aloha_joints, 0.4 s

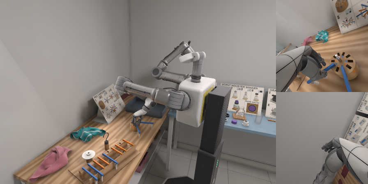R joints 90 10 47 131 -54 -98 65, 440 -543 653, 95 -30 8, -24 -88 -42, 104, tips 9 -10 133, 25 112 135, 7 113 135, -11 113 131. L joints 94 29 -108 112 -112 94 -22, 474 114 93, 1 7 -100, -60 -80 -6, 16, tips 16 -35 134, 26 -66 136, 7 -66 135, -11 -43 71. Torso joints 774. Base. Camera -325 1138 893, 57 -74 -36, -79 -61 0
[1.636, 0.507, -1.880, 1.954, -1.947, 1.646, -0.381, 0.15, 0.016, -0.035, 0.134, 0.026, -0.066, 0.136, 0.007, -0.066, 0.135, -0.011, -0.043, 0.071, 1.572, 0.176, 0.824, 2.284, -0.947, -1.709, 1.133, 1.00, 0.009, -0.010, 0.133, 0.025, 0.112, 0.135, 0.007, 0.113, 0.135, -0.011, 0.113, 0.131, 0.774, 0.000, 0.000, 0.000]

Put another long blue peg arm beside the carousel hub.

[1.700, 0.718, -1.903, 2.111, -1.895, 1.647, -0.354, 0.15, 0.016, -0.035, 0.134, 0.026, -0.066, 0.136, 0.007, -0.066, 0.135, -0.011, -0.044, 0.071, 1.571, 0.174, 0.823, 2.285, -0.949, -1.709, 1.133, 1.00, 0.009, -0.010, 0.133, 0.025, 0.112, 0.135, 0.007, 0.113, 0.135, -0.011, 0.113, 0.131, 0.775, 0.000, 0.000, 0.000]
